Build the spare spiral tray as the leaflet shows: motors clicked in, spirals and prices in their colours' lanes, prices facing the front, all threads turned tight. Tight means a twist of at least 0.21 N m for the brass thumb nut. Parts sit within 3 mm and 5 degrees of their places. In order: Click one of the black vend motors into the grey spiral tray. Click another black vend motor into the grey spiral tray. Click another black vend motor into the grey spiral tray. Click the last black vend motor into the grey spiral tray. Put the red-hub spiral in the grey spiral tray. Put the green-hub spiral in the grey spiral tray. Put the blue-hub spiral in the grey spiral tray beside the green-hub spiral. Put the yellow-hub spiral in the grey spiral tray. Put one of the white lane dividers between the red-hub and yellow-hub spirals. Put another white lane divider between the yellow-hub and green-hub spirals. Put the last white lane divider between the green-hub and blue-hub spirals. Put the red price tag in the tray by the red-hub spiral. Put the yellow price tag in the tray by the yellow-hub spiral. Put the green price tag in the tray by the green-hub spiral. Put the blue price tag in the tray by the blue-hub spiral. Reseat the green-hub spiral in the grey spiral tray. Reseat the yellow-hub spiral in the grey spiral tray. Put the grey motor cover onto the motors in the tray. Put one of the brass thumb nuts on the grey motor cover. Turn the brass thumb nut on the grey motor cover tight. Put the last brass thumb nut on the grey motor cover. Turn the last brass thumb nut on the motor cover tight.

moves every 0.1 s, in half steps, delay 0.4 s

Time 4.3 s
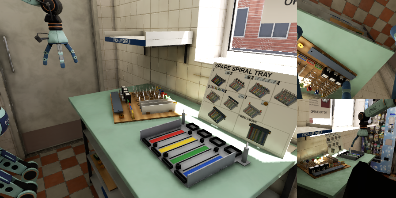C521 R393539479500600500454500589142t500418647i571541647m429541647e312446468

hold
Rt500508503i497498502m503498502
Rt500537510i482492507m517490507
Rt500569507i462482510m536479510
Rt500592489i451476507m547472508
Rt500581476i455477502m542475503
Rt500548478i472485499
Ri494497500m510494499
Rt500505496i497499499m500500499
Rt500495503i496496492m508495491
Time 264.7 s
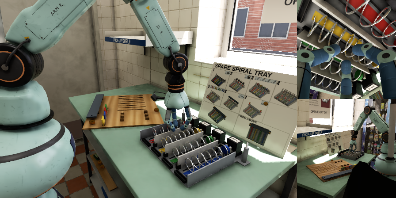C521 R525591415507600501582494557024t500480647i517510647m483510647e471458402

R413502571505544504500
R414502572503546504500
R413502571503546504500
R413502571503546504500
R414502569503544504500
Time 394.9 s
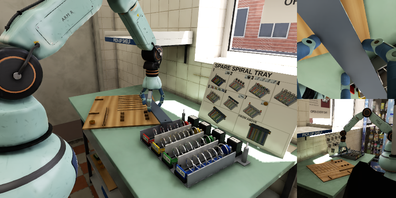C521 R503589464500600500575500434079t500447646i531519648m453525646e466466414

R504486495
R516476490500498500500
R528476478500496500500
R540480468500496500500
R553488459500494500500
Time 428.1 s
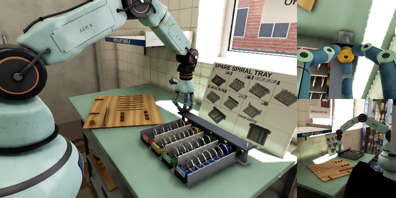C521 R542591458501600501599499517021t500481645i516509645m484511645e487480409

R498500499499612502500
R498500499501612503500
R496498498502610501500i485496493m511488493
R497500501499612502500
R497500501499612502500
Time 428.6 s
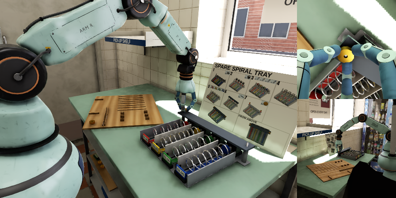C521 R542591458501600501556500417021t500481645i516509645m484510645e487481410

R497498501500588500500
R497498501500542500500
hold
hold
Rt500507497i490496495m509492494
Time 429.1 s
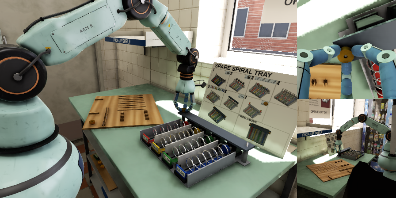C521 R542591458500600500456500410021t500481645i515509645m484509645e487481410

Rt500502499i496499498m503497498
Rt500499500i501501500m499500500
Rt500498500i501501500m499501500
R499500502500492500500
R499500502500456500500
R500500500500418500500
R500500500500400500500
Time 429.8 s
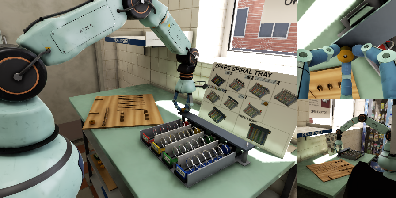C521 R542591458500600500440500420024t500479645i517510646m482510646e487481410

R500500500500394500500
R500500500500396500500t500501500
R500500500500396500500
R499500502499396497500
R499500502499396497500t500502500i499498499
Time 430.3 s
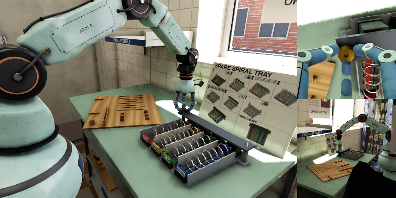C521 R542591458500600500497500400026t500478645i517511646m482510646e487481410

R500500500500396500500t500501500
R500500500500396500500
R500500500498396499500
R500500500498396499500
R500500500500396500500
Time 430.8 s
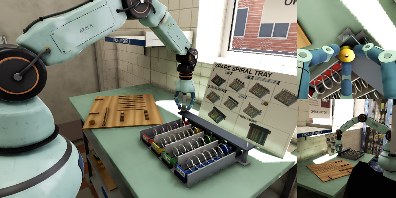C521 R542591458501600500575499433026t500479645i517511646m482511646e487481410

R498500499500396500500
R498500499498396499500
R500500500498396499500i498498499
R500500500498396499500
R500500500500394500500
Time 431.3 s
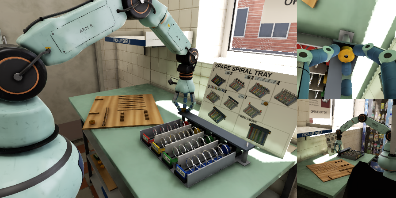C521 R542591458501600500594499534025t500479646i517511645m482511646e487481410

R500500500500396500500
R500500500498396499500i499499500
R500500500498396499500
R500500500500396500500
R500500500500396500500
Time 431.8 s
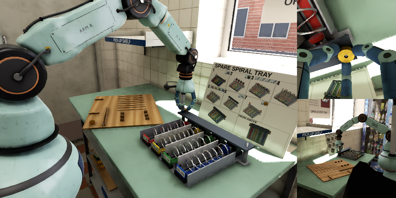C521 R542591458500600500525499597025t500479646i517510645m481511646e487481410

R502500501498396499500t500501499
R500500500499396497500
R500500500501394498500i499499500
R500500500500396500500
R500500500498396499500t500502499i499499499
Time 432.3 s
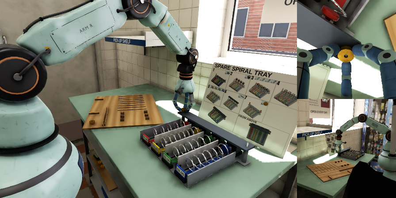C521 R541591458500600500434500575025t500479646i517510645m481511646e487481410

R500500500498396499500
R500500500500402500500
R502500501500440500500
R499500502500478500500
R499500502500496500500t500502500
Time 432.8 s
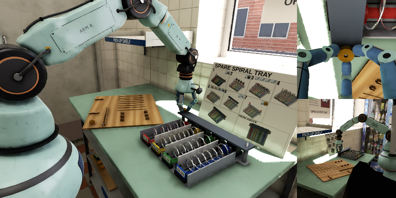C521 R541591458501600500401501488025t500479645i517511646m482511646e487481410

hold
hold
hold
hold
R500502500i498499500
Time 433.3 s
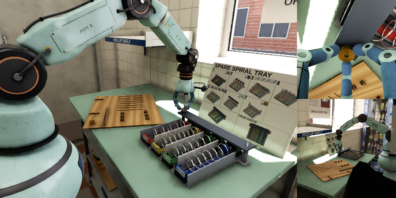C521 R542591458500600500412500453025t500480645i517511645m482511646e487481410

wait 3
R498502499t500500501m501499500
Rt500505498i493495496m507496497
Rt500510496i487492493m513493494
Rt500508497i491494496m509495496
R500500500500526500500i491495496
R500500500500570500500m507496497
R500500500500600500500
R500500500502610501500i490495495m508495496
R498500499502612501500t500509496i489494495m510494495
R498500499501612503500t500510495i487493493m511493494
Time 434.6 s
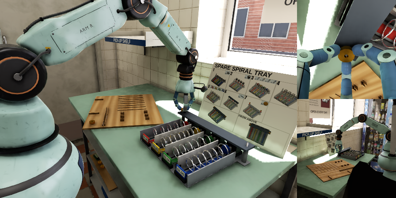C521 R542591458500600500409500459022t500480646i516509645m484509645e487481410

R500500500501610503500t500511495m512493494
R498500499499612502500i487492494
R498500499500614500500
R498500499500612500500
R498500499501612503500
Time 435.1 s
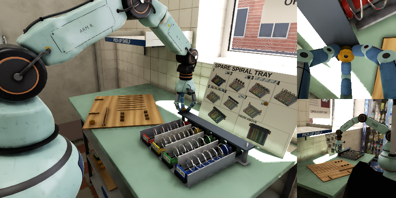C521 R542591458500600501416500554022t500480646i516509645m483509645e487481410

R498500499501612503500
R498500499502612501500
R498500499500610500500
R498500499499610502500
R498500499501612503500i488490492m513493493
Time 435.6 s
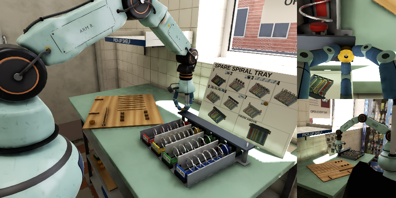C521 R542591458501600500494500600021t500481645i515510645m483509645e487481410

R498500499502612501500
R498500499500612500500
R497500501500612500500
R499500502502612501500
R500500500502612501500
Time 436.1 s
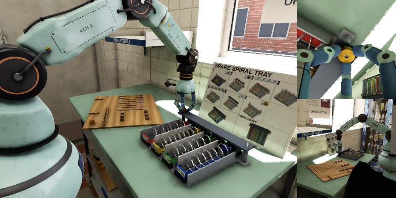C521 R542592458500600500588500547021t500481645i515510646m483509645e487481410

R500500500502610501500
R499500502500610500500
R499500502499612502500
R500500500501612503500
R500500500502612501500i486492492m511492494
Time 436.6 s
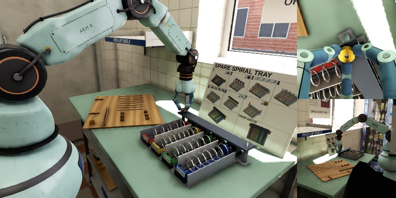C521 R542592458501600501585500447021t500481645i516509645m484509645e487481410

R500498500500612500500
R500498500500614500500
R500500500500588500500
R500498500500542500500
Rt500509496i489493495m509495496
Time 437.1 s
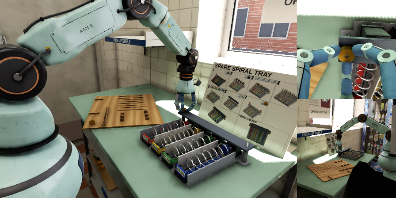C521 R542592458500600500508500400021t500481645i516509645m484509645e487481410

Rt500507497i492494496m506496497
hold
Rm507496497
hold
hold
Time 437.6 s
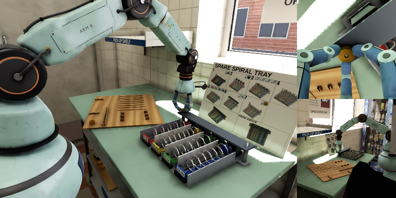C521 R542592458500600500440500420021t500481645i516510645m484509645e487481410

hold
Rt500504498i496497498m504498498
Rt500499500i499500500m501500500
Rt500498500i502501500m498501500
hold
R500500500500476500500
R500500500500434500500
R498500499500406500500
R501500498500398500500
R500500500498396499500
R500500500498396499500
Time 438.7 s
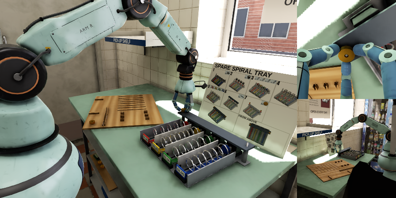C521 R542591458500600500453500412026t500478646i518511646m481510645e487481410

R500500500500394500500
R500500500500394500500
R500500500500396500500
R500500500500396500500i501500500
R500500500498394499500
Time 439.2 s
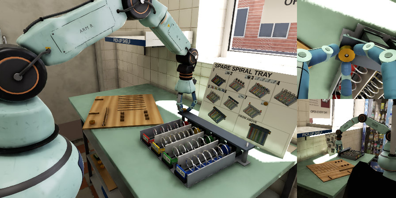C521 R542591458500600500545500411027t500478646i518511646m481510645e487481410

R500500500499394497500
R500500500500394500500
R501500498500394500500t500499500m499501500
R501500498498396499500t500499501m499501501
R500500500498396499500
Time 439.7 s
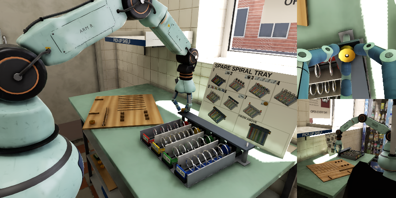C521 R542591458501600500599499488028t500478646i519511646m481510645e487481410

R500500500500396500500i500500501
R500500500500394500500
R500500500498394499500t500499500i501500501m499501500
R500500500498394499500
R500500500500396500500
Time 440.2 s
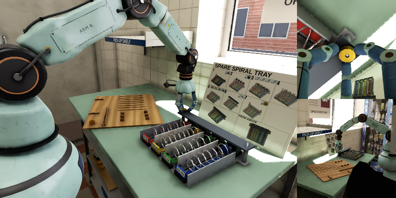C521 R542591458501600500566499576029t500477646i520511646m480511646e487481410

R500500500500396500500
R500500500499396497500
R500500500499394497500
R500500500498394499500
R500500500498396499500
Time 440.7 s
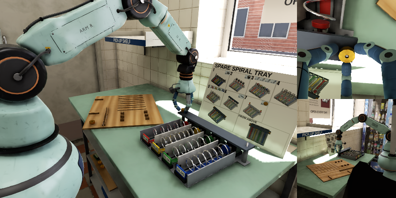C521 R542591458500600501473500596031t500476647i520511647m479512646e487481410

R500500500500420500500
R500500500500460500500
hold
hold
R499500502500500500500t500505500i496498500m504498500
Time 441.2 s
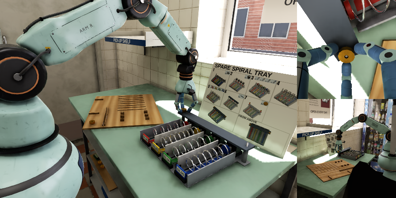C521 R542591458501600500406501533031t500476647i520511647m479512646e487481410

R499500502500506500500
R500500500500542500500
R500500500502582501500t500502499i497498498m502499499
R500500500502600501500t500505498i492496496m506495497
R500500500501602503500t500510495i487493493m512491493
R498500499501604503500t500513494i484492492m515490492
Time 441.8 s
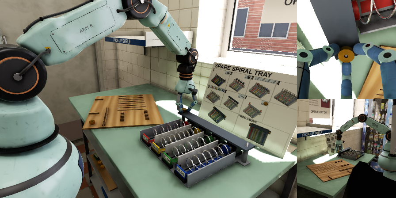C521 R542591458501600500403501525026t500479647i518510647m481511646e487481410

R500500500502604501500
R500498500500604500500
R500498500500604500500
R500498500502602501500
R500498500502602501500
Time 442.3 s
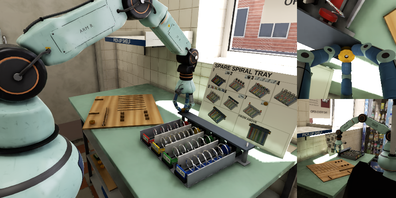C521 R542592458500600501448499586022t500481646i516508646m483510646e487481410

R500498500502604501500
R500498500502602501500
R500498500502604501500
R500498500502596501500
R500498500502560501500
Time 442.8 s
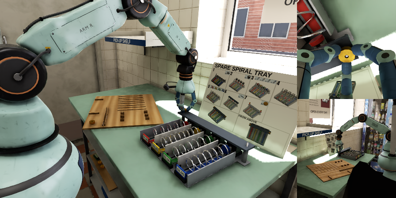C521 R542592458501600501550499587021t500481646i516508646m484510646e487481410

R500498500500522500500t500510496i487495494m510492494
Rt500508497i489496496m508493496
Ri489497495
R500498500500502500500t500511495i486494493m511491493
R500498500502520501500t500515493i481491489m516488490
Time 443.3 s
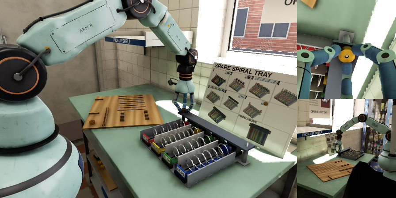C521 R542592458501600501598499522021t500481646i516508646m484510646e487481410

R501498498502538501500t500516492i479490488m518487489
R501498498500548500500t500513493i483493490m515489491
R500498500500550500500t500511495i485495493m511491494
R500498500502550501500
R499498497502550501500
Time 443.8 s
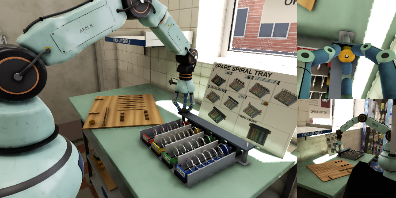C521 R542592458501600501599499514021t500481646i516508646m484510646e487481410

R499498497500548500500
R501498498500548500500i484494492m512490493
R501498498502548501500t500514493i482492490m514489491
R499498497502548501500t500515493i480491489m516488490
R499498497500550500500t500516492i479491488m517487489
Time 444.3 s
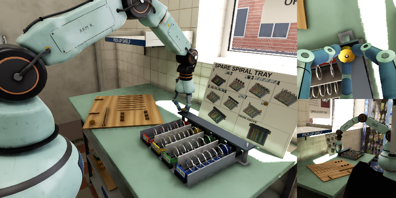C521 R542592458501600501596499473021t500481646i516509646m484509646e487480409

R501498498500550500500
R501498498500548500500i478493488
R499498497502550501500
R498498499502550501500i478496489m515485489
R499498497499550502500
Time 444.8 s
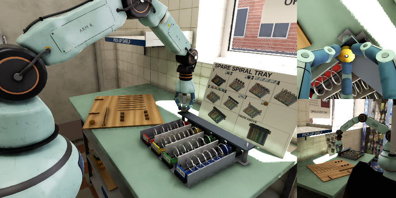C521 R542592458501600501571500430021t500481646i517507646m485510645e486480409

R499498497499548502500i477498489m514483489
R499498497500548500500
R499498497500550500500
R498498499502550501500i477500489m513481489
R498498499502550501500
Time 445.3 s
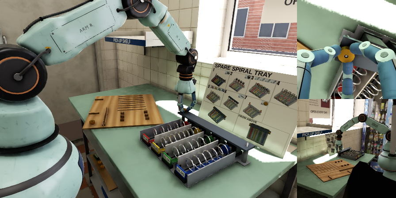C521 R542592458501600501537501407020t500482646i517505646m486511645e487481409

R499498497500548500500i476502489m512479489
R498498499500538500500
R496498498500526500500i476504489m511478488
R496498498500518500500i475505489m511476488
R498498499500516500500
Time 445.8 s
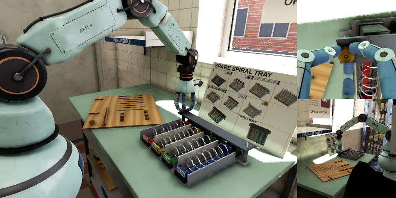C521 R542592458501600501488501401020t500482646i517503645m486512645e487480409

R498498499500518500500t501516492i475507489m510475488
R498500499500496500500
hold
hold
hold
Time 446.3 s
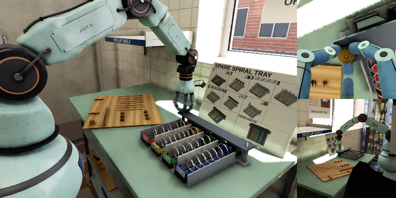C521 R542592458502600501466502406020t500482646i517503645m486513645e487480409

hold
Rt500492500i505502499m496503499
Rt500493499
Rt500494498m497505499
Rt500495500i505502499m496505500
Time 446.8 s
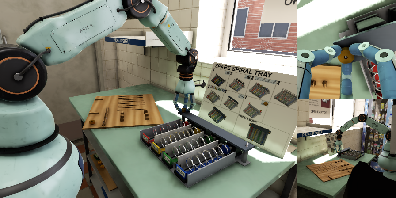C521 R542592458502600501468502405020t500482646i516505645m483510646e487480409

Rt500499501i506503500m496503501
Ri505504501m498500501
Rt500501501i502504502
Rt500500501i499504502m500498501
Rt500499501
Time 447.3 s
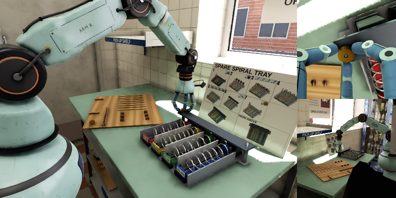C521 R542592458502600501467502406031t500476644i520507644m480514645e486480409

hold
hold
hold
R500484500t500499500
R496470500500498500500
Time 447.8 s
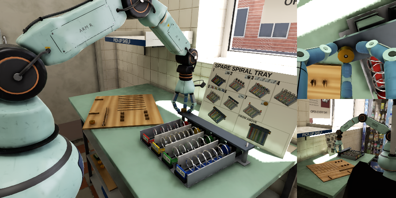C521 R542592458502600501467502406037t500474646i524513646m477514646e487480409

R476466500500486500500
R453472500500474500500
R437484501498466499500
R428498501498460499500
R416508500497452501500
R405510499499446502500
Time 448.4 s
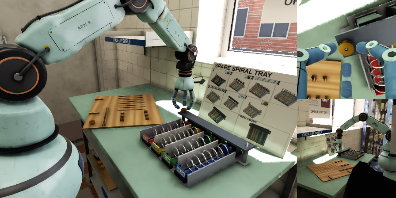C521 R540587458502600501471502404038t500473647i523513646m477514646e484476408

R395512501499442502500
R389512500497438501500
R389512500498438499500
R389512500500438500500
R389512500499438502500
